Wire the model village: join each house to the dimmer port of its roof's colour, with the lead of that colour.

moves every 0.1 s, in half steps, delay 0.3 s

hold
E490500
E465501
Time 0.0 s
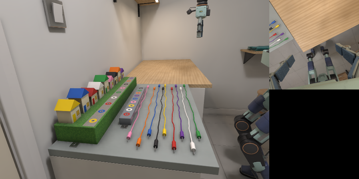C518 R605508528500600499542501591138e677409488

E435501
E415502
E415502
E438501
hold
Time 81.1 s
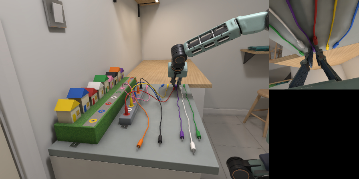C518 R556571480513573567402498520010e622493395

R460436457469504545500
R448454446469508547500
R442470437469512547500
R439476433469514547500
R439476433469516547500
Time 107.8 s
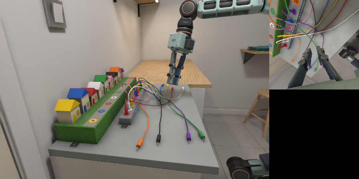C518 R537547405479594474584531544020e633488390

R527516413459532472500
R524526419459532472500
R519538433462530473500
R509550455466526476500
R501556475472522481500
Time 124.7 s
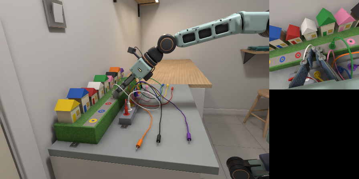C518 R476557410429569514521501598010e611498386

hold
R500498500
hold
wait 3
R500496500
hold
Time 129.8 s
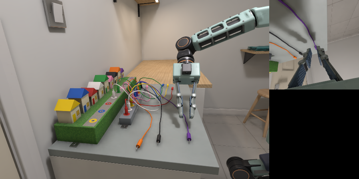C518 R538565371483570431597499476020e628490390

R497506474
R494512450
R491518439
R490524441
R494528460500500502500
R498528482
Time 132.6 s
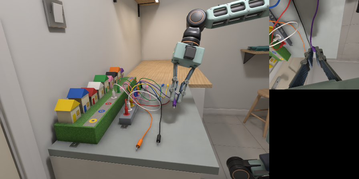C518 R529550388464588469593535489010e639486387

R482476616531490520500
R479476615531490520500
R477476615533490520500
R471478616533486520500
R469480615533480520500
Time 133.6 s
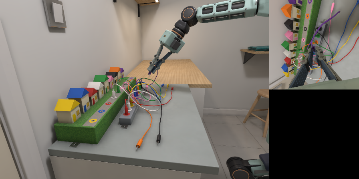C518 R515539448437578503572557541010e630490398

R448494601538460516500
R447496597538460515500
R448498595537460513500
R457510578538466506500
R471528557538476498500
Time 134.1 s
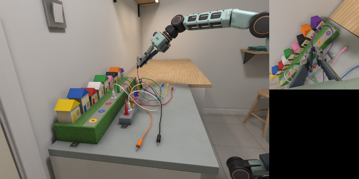C518 R501537477425567504542543580010e616503418

R482540530536486488500
R490550512533494481500
R496548501525500482500
R502538500514502491500
R502526500
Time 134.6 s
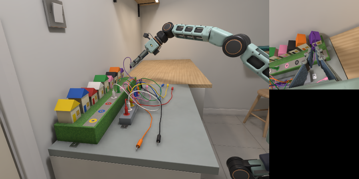C518 R493545493428568509520508598010e606517428

R502512500502500498500
R500504498
hold
hold
R500506500496500501500
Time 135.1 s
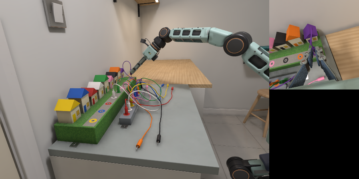C518 R493551493431571515520500598010e606515425

R500512500494500501500
R500516500
R500516500
R502522500
R500532500
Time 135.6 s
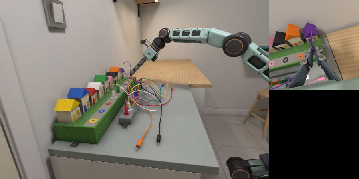C518 R493553493431571513520503598010e606515426

R500540500e497500495
R500546500e493504495
R500546500
hold
R498526500
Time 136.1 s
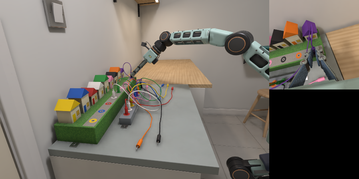C518 R493557493429569514521502598011e607513424

R498512500
R498504500
R498498500
hold
hold
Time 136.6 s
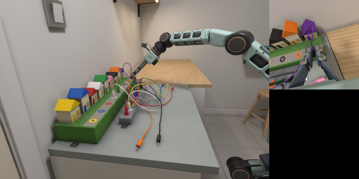C518 R493557493430570513521502598010e606514424

R498498500500500500510
hold
hold
hold
hold
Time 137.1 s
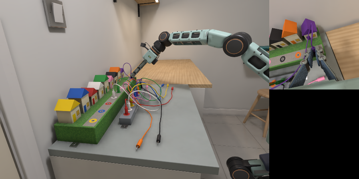C518 R493556493431571513521502598017e605515425

hold
R520480496
R541458491500498500500
R559436490506490491500
R567432488513482477500
R570438481520476467500
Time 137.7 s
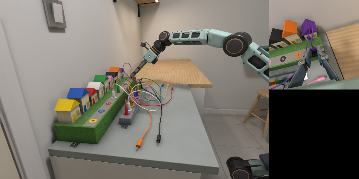C518 R495554493431571513520502598020e609511423

R563458470523470463500
R555484462524466458500
R552500454525466456500
R545512450526466458500
R542516448526466458500
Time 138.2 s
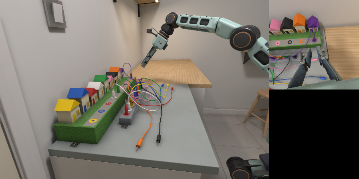C518 R514539486450586512494482598020e610509421

R544520446526468458500
R547518443526468458500
R549516441524466458500
R549518441524466458500
R549518443526466458500
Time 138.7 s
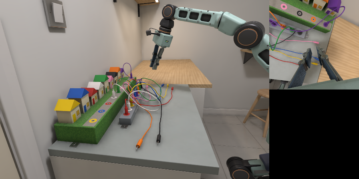C518 R527543471480595524455469584020e610503407

R548518445526468458500
R543522450526468460500
R540528457526466458500
R533536471524468458500
R521546485522470461500
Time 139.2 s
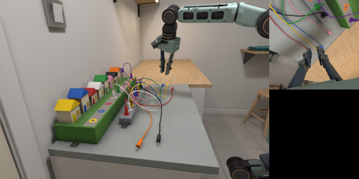C518 R539547458503590542424475559020e617495391

R512550498522474467500
R506548507517478472500
R502544510510486481500
R502536508504494491500
R501520504
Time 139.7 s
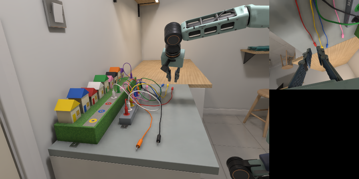C518 R545559453517575564405495531020e617495384

hold
hold
hold
hold
R505506525500500500497
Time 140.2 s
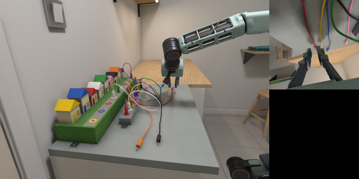C518 R546565454519571568403501526020e615496383

R511514551
R515522562
R512526559
R508528539
R504528518
R501518504
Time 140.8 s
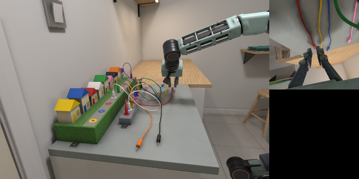C518 R548569466519571567404501526017e614497387

hold
hold
R500500498500500500491
R500500498500500500491
R500500500500500500483
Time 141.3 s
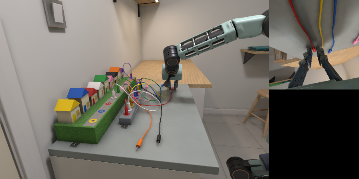C518 R549573469519571568404501526017e613497388

hold
hold
hold
R500496498498500500500
R507480492486504503500
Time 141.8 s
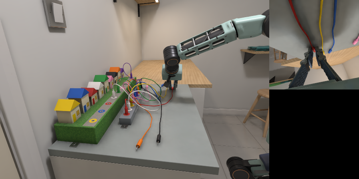C518 R549573469519571568404501526010e613497388

R513460483475506507500
R519438474461510510500
R519428463450516513500
R509436453448524515500
R494454444454534514500
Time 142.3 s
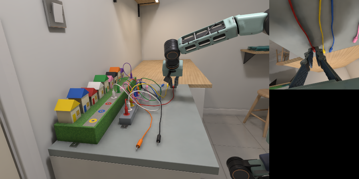C518 R551565465518583553405501530010e618495391

R482470436460542513500
R476480436462546512500
R476482434464548514500
R474484434464548514500
R474482434464548514500
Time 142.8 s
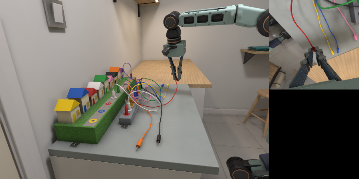C518 R549552449514598510419506558010e614498400

R472482436464548514500
R472480434464548514500
R466480434464548516500e523484491
R449480433469550517500
R432480430474550520500
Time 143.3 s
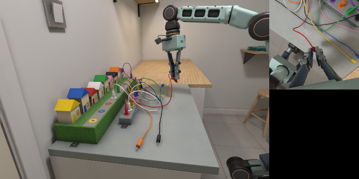C518 R542547432498597474450521584010e616498403

R412482433482546522500
R397484438492542522500
R386486442498538521500
R381488449504534520500
R382488453506532521500
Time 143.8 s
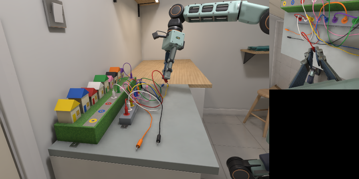C518 R521541413466587463484534593010e620494397

R382488453506532521500
R379488452506532521500
R384494455508530521500
R400508460519526521500
R420528470530522518500
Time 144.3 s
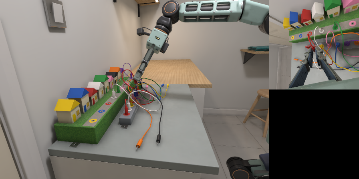C518 R493538401445581478506530595010e612498388

R454542483538512515500
R483550495539504508500
R498544500528500504500
R500538500515498501500
R502522502e501502485
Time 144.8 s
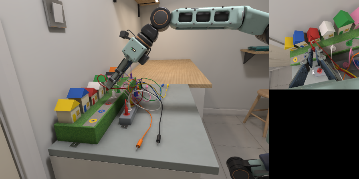C518 R472546393432572510521507598010e607502374

R502508500502500500500e500502490
hold
hold
R498506502496500501500
R498510502492500502500
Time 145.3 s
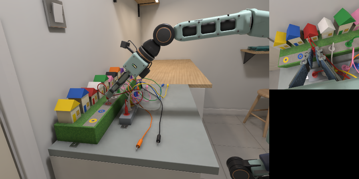C518 R473551393431571514521500598010e608502371

R498514502
R500516500
R500524498
R500530500
R500538500
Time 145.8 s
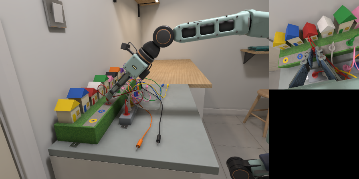C518 R472554394431571512521504598010e608502372

R502548500
R502548498
R498536498
R500522500
R498508500
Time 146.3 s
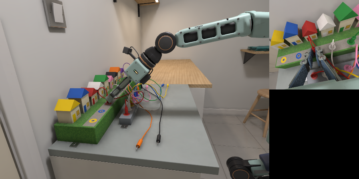C518 R472557394428568512520504598011e609501371

R498500500
R498494500
hold
R500494500
hold
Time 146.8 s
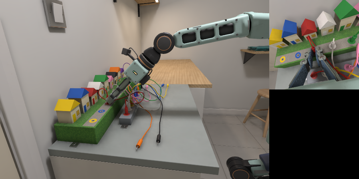C518 R472557394431571512521504598010e607502372

hold
R500494500500500500510
hold
hold
hold
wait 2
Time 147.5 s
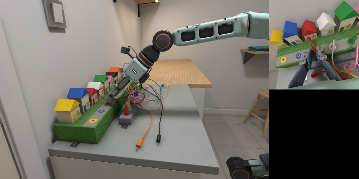C518 R472556394431571512521504598020e607502372

R520480496
R542456493500498500500
R561430489507492492500
R573424495514484481500
R577438515520476469500
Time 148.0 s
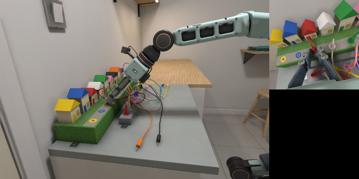C518 R477551393431571511520504598020e612499372

R573464544524468460500
R568492570526466458500
R567508586528464457500
R566516592528464457500
R565518597528466457500
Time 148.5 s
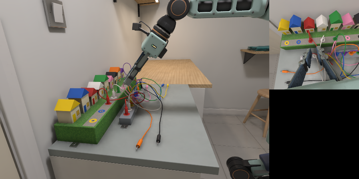C518 R496538400450586512494483598020e616495377

R568520600528466457500
R568518600528466457500
R568516598528466459500
R568518598528464457500e488508511
R568516598528464457500e491506506
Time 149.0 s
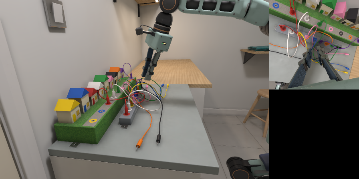C518 R514542426479595524454469583020e611499385

R566518599528466457500
R565518595528466459500
R562520591528466459500
R554528583529466461500
R544540574529466461500
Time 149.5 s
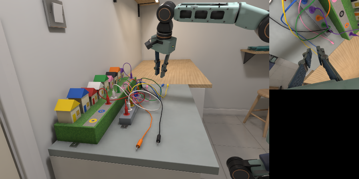C518 R533547453503589545419476553020e610499388

R527554550524470466500
R512564528519476474500
R503558516513484483500
R500540508507492492500
R501522506
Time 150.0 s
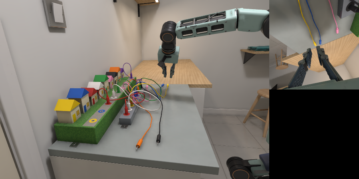C518 R543557469514575564403495526020e612498385

R500508500500500500500
hold
hold
R503506526500500500497
R507514552
